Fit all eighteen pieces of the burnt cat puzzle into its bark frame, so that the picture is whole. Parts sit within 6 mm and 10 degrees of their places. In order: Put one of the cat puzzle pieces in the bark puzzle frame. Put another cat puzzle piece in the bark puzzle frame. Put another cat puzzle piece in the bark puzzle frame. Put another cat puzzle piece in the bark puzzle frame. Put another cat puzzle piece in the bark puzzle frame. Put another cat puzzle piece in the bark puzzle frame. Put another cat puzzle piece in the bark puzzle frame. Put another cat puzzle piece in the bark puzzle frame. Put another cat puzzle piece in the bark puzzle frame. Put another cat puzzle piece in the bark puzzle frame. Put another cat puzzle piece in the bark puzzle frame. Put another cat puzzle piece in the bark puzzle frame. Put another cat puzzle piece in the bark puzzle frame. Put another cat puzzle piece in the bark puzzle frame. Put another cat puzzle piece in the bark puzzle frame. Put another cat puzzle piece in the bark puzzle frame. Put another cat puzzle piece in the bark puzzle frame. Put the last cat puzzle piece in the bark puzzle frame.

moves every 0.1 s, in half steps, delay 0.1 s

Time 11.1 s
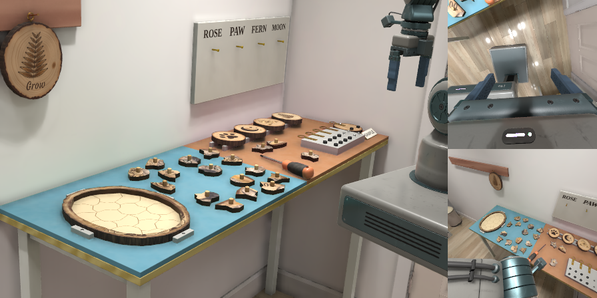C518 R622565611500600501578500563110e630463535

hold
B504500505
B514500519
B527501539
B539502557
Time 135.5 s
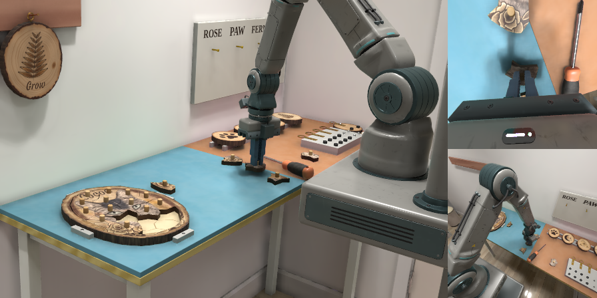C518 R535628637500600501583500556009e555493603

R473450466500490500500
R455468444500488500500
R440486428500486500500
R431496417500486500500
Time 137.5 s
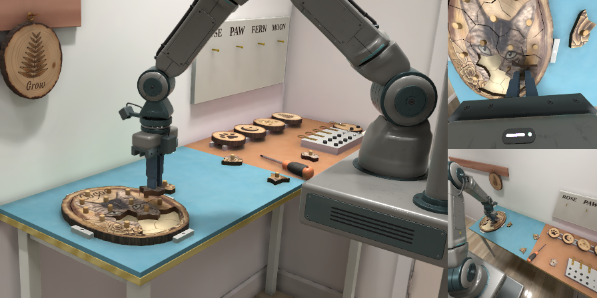C518 R470620558500600500547500588010e530495553

R447532433498486501500
R461534451500486500500
R476526470501490502500
R489516486500494503500e490516485
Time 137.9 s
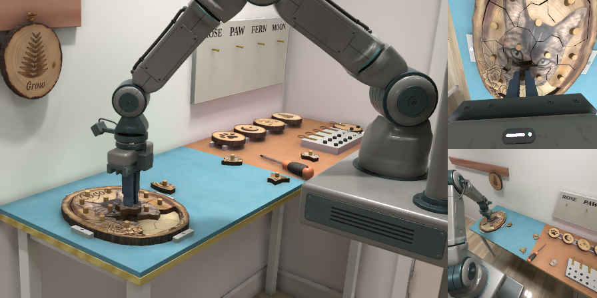C518 R460626546500600501539499592010e523505546

Re497506492
hold
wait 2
R500500500502498499500
R500502500
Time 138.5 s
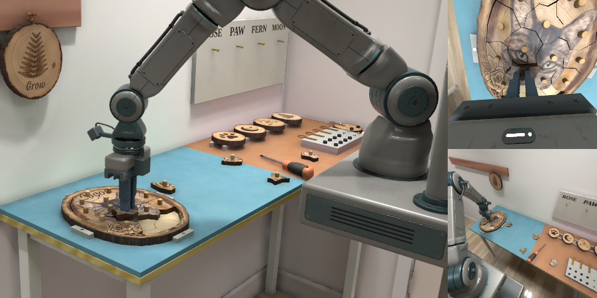C518 R459627545499600500537500593010e522507544

R500506500
R501510502
R500512500
R500512500
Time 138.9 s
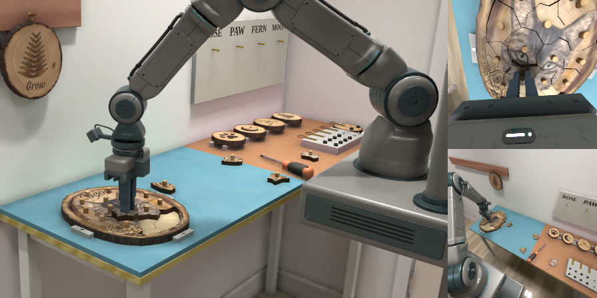C518 R459628545499600501536499593010e521507544

R500512500
R501512502
R500510500
R500504500
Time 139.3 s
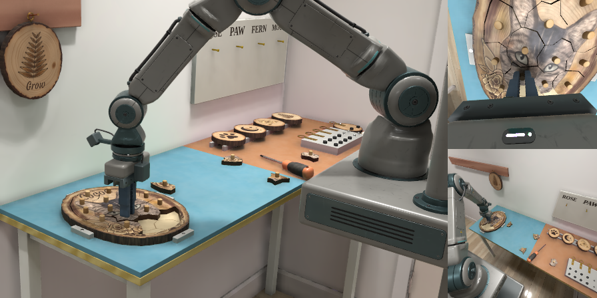C518 R459631545499600501536499593010e520509544

hold
hold
R500500500500500500519
hold
hold
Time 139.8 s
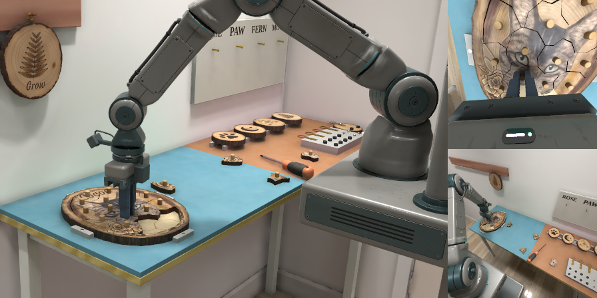C518 R459631545499600501536500593019e520509544

hold
R500498500
R500488500500504500500
R502474503500510500500
R506458513500518500500
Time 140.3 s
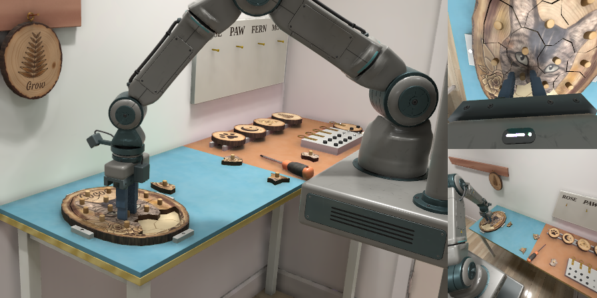C518 R459631545499600501537499593029e520509544

R508452529500524500500
R513462556500528500500
R521476578500528500500
R527490596500528500500
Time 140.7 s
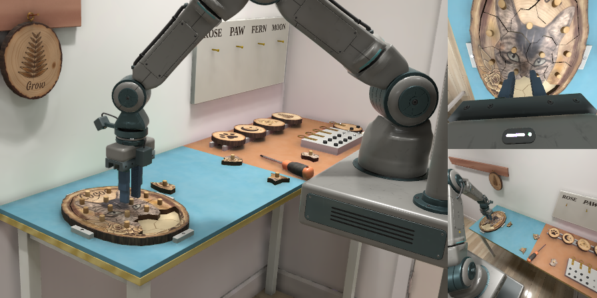C518 R461622550499600501551500586029e524503546

R528496600500528500500
R528500603500528500500
R529500604500528500500
R531504603500528500500
